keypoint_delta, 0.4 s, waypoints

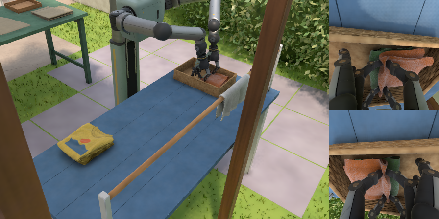R 289 1071 1740, 18 98 0, -78 14 61, 4, tips 0 -12 144, 23 78 145, 0 10 145, -23 78 145. L 355 1074 1829, 5 99 -16, 80 -14 -59, 4, tips 0 11 144, 23 -86 142, 0 -10 145, -23 -78 145. Base. Camera 1908, 2 61 79, 100 -3 0

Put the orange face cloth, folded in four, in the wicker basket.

R495499503509498493491502507t500493502i500523486m500508502r500523486 L496500503509499494490502508t500508501i500487490m500493501r500477485 B500500500
